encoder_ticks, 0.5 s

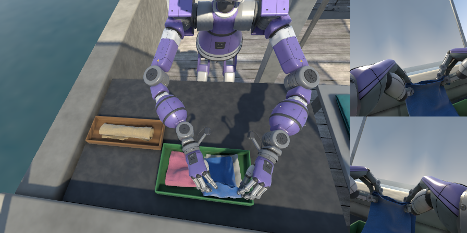R joints 93 22 -73 62 -20 -13 111, 769 -10 945, 56 53 -63, 75 -1 66, 0, tips 13 41 125, 26 48 125, 2 51 127, -13 47 122. L joints 90 30 -67 63 -3 -5 91, 770 90 943, 56 -53 -64, -75 0 -66, 0, tips 17 -43 122, 21 -58 125, 4 -57 124, -12 -53 122. Torso joints 396. Base. Camera 909 -49 1647, -51 -16 -85, -14 98 -11
3104,2294,1217,2758,1820,1898,3308,0,13,41,125,26,48,125,2,51,127,-13,47,122,3070,2388,1285,2770,2017,1995,3088,0,17,-43,122,21,-58,125,4,-57,124,-12,-53,122,396,0,0,2048

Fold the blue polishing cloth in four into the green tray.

3217,2365,1022,2886,2075,1810,3290,0,18,69,112,19,35,119,5,40,121,-13,48,122,3205,2471,1049,2903,2171,1888,3167,0,18,-65,112,20,-41,119,4,-52,122,-12,-53,122,396,0,0,2048
